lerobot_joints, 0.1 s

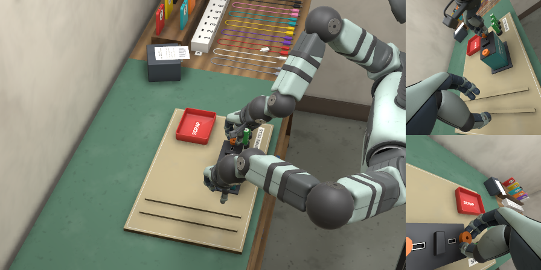R joints 135 -15 47 101 66 -18 58, 478 -48 966, 1 -1 -100, 68 -74 1, 16, tips 13 25 104, 20 54 105, 6 52 105, -8 34 52. L joints 141 54 39 116 32 -18 -79, 470 198 1000, 0 0 -100, -57 82 0, 34, tips 13 -16 104, 20 -62 105, 5 -62 105, -8 -34 55. Torso joints 721. Base. Camera 265 1357 2236, 16 -73 -66, -97 -23 2
{"right_j1.pos": 135.0, "right_j2.pos": -15.1, "right_j3.pos": 47.0, "right_j4.pos": 100.8, "right_j5.pos": 66.3, "right_j6.pos": -17.9, "right_j7.pos": 57.9, "right_grip.pos": 20, "right_thumb_x.pos": 12.9, "right_thumb_y.pos": 24.6, "right_thumb_z.pos": 103.9, "right_index_x.pos": 19.7, "right_index_y.pos": 53.8, "right_index_z.pos": 105.4, "right_middle_x.pos": 5.5, "right_middle_y.pos": 52.4, "right_middle_z.pos": 104.7, "right_ring_x.pos": -8.5, "right_ring_y.pos": 33.9, "right_ring_z.pos": 51.9, "left_j1.pos": 140.6, "left_j2.pos": 53.8, "left_j3.pos": 38.6, "left_j4.pos": 115.6, "left_j5.pos": 32.4, "left_j6.pos": -18.2, "left_j7.pos": -78.8, "left_grip.pos": 42, "left_thumb_x.pos": 12.8, "left_thumb_y.pos": -16.0, "left_thumb_z.pos": 104.2, "left_index_x.pos": 19.6, "left_index_y.pos": -62.2, "left_index_z.pos": 105.2, "left_middle_x.pos": 5.4, "left_middle_y.pos": -62.2, "left_middle_z.pos": 105.3, "left_ring_x.pos": -8.3, "left_ring_y.pos": -33.9, "left_ring_z.pos": 55.5, "t1.pos": 721.1, "forward.pos": 0.0, "left.pos": 0.0, "turn_left.pos": 0.0}

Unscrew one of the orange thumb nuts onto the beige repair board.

{"right_j1.pos": 138.0, "right_j2.pos": -8.4, "right_j3.pos": 46.0, "right_j4.pos": 110.9, "right_j5.pos": 56.5, "right_j6.pos": -4.3, "right_j7.pos": 44.1, "right_grip.pos": 1, "right_thumb_x.pos": 13.7, "right_thumb_y.pos": 31.3, "right_thumb_z.pos": 102.8, "right_index_x.pos": 19.0, "right_index_y.pos": 48.8, "right_index_z.pos": 104.2, "right_middle_x.pos": 5.5, "right_middle_y.pos": 50.6, "right_middle_z.pos": 104.0, "right_ring_x.pos": -8.4, "right_ring_y.pos": 33.9, "right_ring_z.pos": 49.9, "left_j1.pos": 140.5, "left_j2.pos": 53.6, "left_j3.pos": 38.6, "left_j4.pos": 115.5, "left_j5.pos": 32.3, "left_j6.pos": -18.2, "left_j7.pos": -78.8, "left_grip.pos": 41, "left_thumb_x.pos": 12.9, "left_thumb_y.pos": -15.2, "left_thumb_z.pos": 104.4, "left_index_x.pos": 20.1, "left_index_y.pos": -62.5, "left_index_z.pos": 105.4, "left_middle_x.pos": 5.4, "left_middle_y.pos": -62.4, "left_middle_z.pos": 105.3, "left_ring_x.pos": -9.1, "left_ring_y.pos": -33.8, "left_ring_z.pos": 55.6, "t1.pos": 721.1, "forward.pos": -0.2, "left.pos": -0.1, "turn_left.pos": 0.0}
